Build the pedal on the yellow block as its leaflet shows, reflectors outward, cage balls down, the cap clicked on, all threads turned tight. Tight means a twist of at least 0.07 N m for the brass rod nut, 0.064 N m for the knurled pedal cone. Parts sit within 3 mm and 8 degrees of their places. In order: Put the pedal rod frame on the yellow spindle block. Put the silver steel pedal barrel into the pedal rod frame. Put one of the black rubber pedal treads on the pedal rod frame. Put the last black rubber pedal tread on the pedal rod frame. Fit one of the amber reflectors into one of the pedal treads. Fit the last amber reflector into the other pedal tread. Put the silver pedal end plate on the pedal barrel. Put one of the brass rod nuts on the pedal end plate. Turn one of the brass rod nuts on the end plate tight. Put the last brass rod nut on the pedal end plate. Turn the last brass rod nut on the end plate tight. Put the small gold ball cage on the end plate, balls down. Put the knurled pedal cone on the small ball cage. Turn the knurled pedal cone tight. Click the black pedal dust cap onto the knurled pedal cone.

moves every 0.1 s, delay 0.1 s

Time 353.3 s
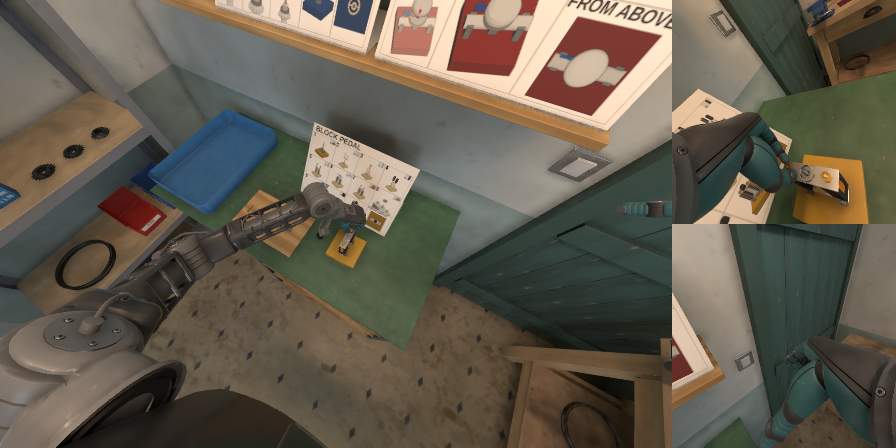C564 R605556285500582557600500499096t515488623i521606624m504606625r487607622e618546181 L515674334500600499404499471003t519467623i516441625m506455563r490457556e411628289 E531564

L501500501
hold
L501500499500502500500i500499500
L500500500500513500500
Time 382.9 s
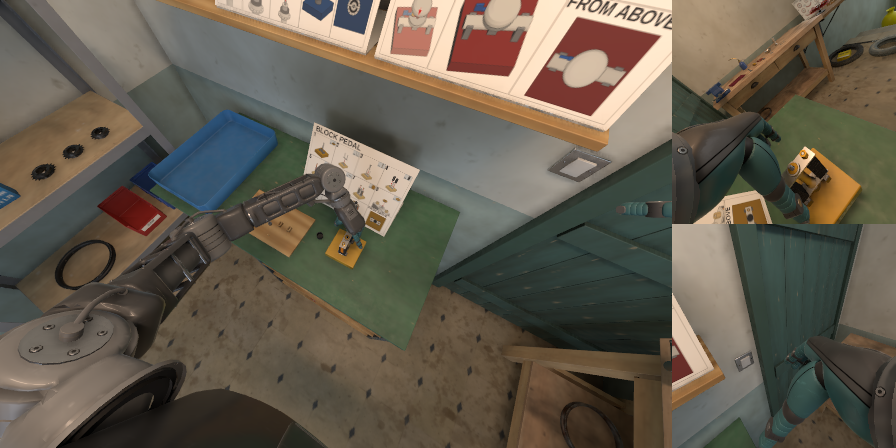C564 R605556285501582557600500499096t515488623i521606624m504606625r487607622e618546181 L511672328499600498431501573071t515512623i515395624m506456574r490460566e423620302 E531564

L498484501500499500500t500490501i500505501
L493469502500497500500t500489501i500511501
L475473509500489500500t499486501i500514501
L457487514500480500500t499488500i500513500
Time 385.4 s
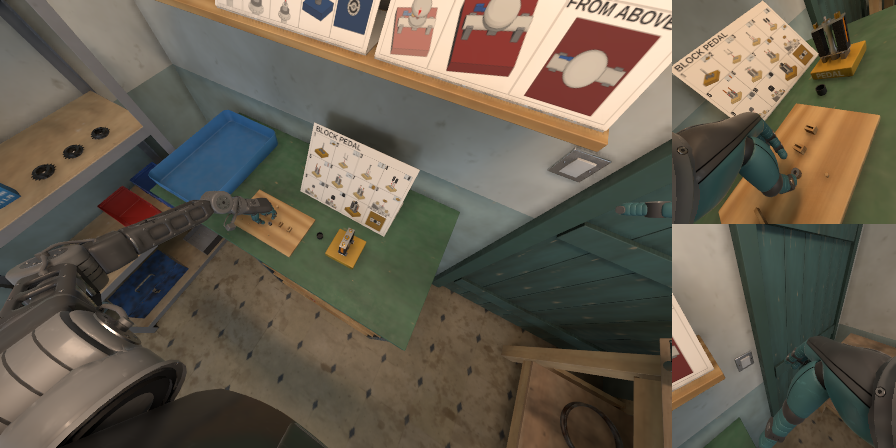C564 R605556285501582557600500499096t515488623i521606624m504606625r487607622e618546181 L433695355501600501413501451015t515474624i516432625m507456575r490460566e370605277 E531564

L501516500
L500514500
L500508500
hold
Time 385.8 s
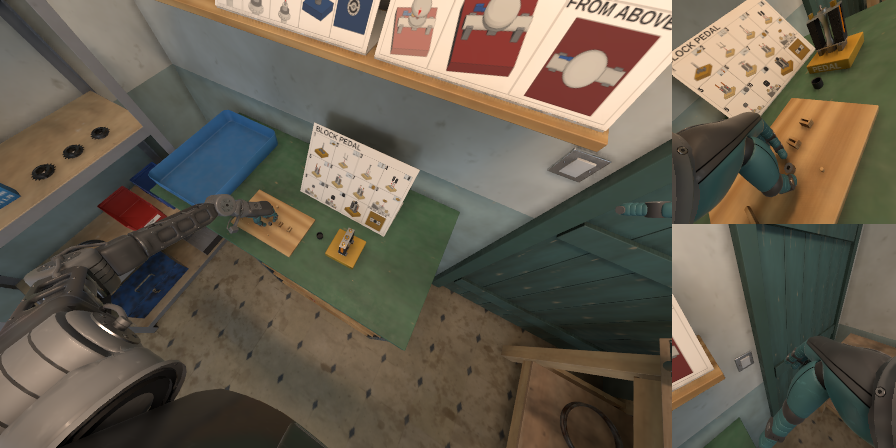C564 R605556285501582557600500499096t515488623i521606624m504606625r487607622e618546181 L433702355500600500413500452015t515474624i516432625m507456575r490460566e373610277 E531564

hold
Lt500496500i500503500
hold
Lt500496500
Lt500496500i500503500
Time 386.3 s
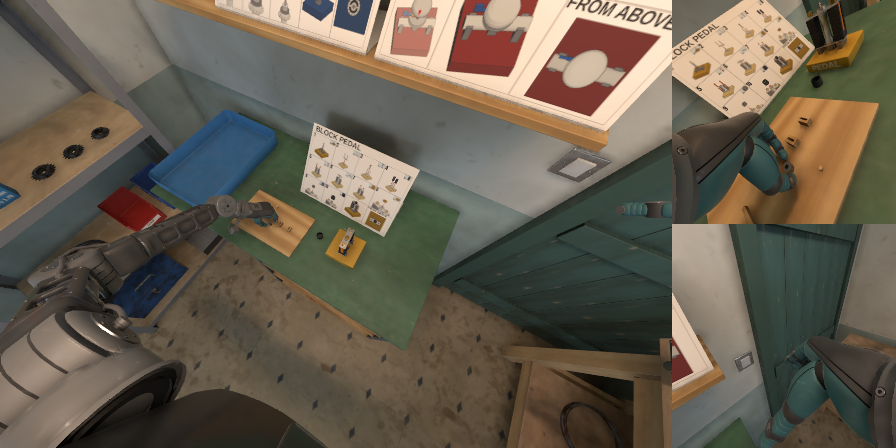C564 R605556285501582557600500499096t515488623i521606624m504606625r487607622e618546181 L433702355500600500413500452011t515471624i516434625m507456575r490460566e373610277 E531564

hold
Lt500497500i500503500
Lt500497500i500503500
Lt500496500i500503500
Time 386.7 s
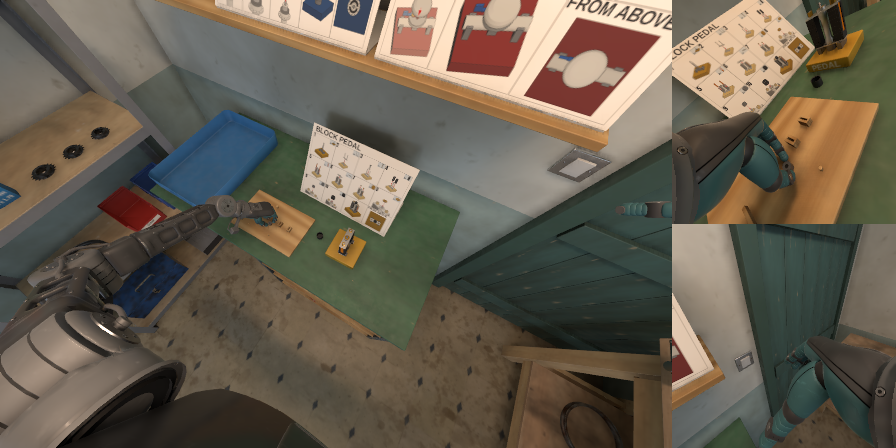C564 R605556285501582557600500499096t515488623i521606624m504606625r487607622e618546181 L433702355500600500413500452005t515467624i516438625m507456575r490460566e373610277 E531564

Lt500499500i500504500
Lt500498499i500502499m500500499
Lt500494498i501506498m500500497r500500498
Lt500490497i501508497r500500497
Lm500500497
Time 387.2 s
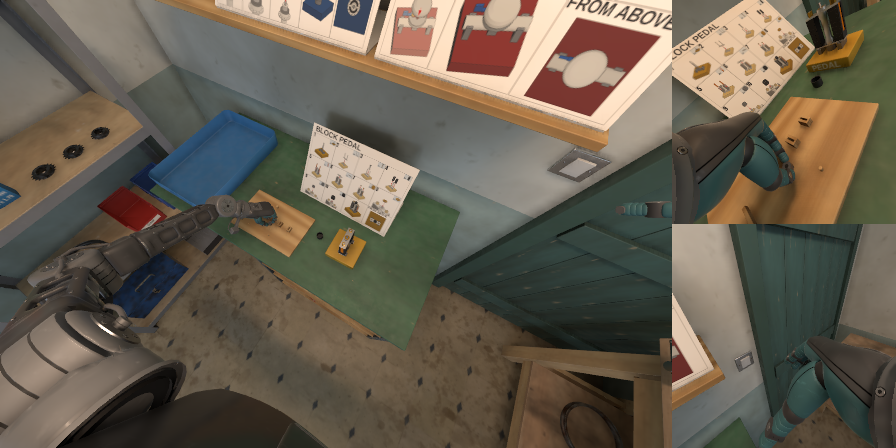C564 R605556285501582557600500499096t515488623i521606624m504606625r487607622e618546181 L433702355500600500413500452003t515466624i516440625m507456573r490460565e373610277 E531564

Lm500500497r500500497
Li501508498m500500497r500500497
Lt501491498m500500497
Lm500500497r500500497
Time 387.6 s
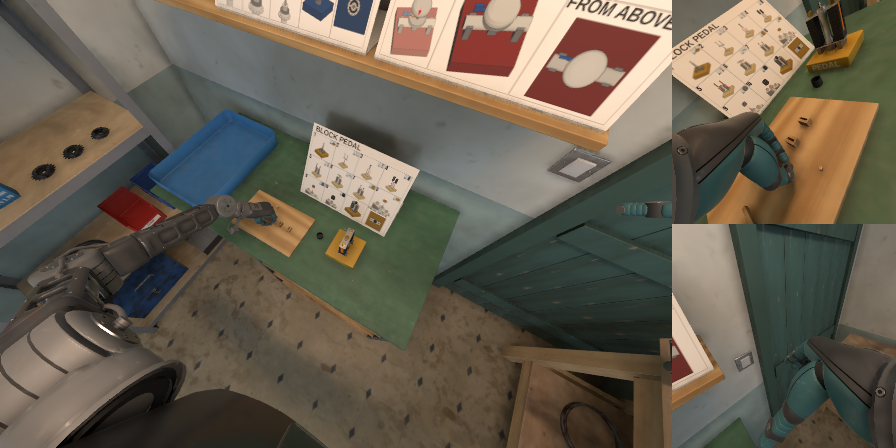C564 R605556285501582557600500499096t515488623i521606624m504606625r487607622e618546181 L433702355500600500413500452002t515465624i516440625m507456570r490460561e373610277 E531564

L500498500
L502484500m500500497r500499497
L506470498500502500500
L521464493500509500500t502492497m500500497r500499498
